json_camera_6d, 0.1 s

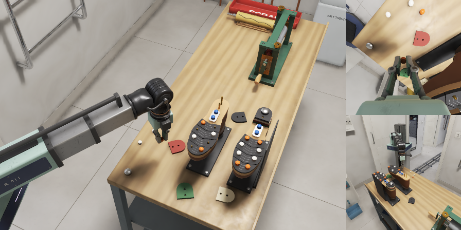R -40 79 1362, 1 65 76, 88 -36 30, 13. Base. Camera 1210, -1 -66 -75
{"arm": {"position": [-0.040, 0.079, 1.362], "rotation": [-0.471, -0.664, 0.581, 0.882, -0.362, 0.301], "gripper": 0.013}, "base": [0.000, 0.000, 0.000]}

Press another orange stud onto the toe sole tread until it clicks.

{"arm": {"position": [0.002, 0.072, 1.292], "rotation": [-0.516, -0.644, 0.565, 0.856, -0.396, 0.331], "gripper": 0.000}, "base": [0.000, 0.000, 0.000]}
